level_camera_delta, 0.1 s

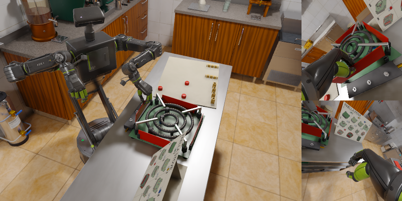R -335 781 913, 0 100 0, 63 0 -78, 24, tips 15 28 125, 23 66 125, 6 66 125, -10 40 66, -22 39 59. L -11 903 1030, 1 100 0, -91 1 42, 0, tips 15 -41 124, 23 -54 125, 7 -53 125, -10 -43 56, -22 -42 51. Base. Camera 1948, 2 65 76, 100 -3 0

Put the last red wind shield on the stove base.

R500500500500500500501t499500500i500500500m500500500r500500500l500500500 L494510502494505494500t500483493i499508497m499509495r500501500l500500500 B500500500
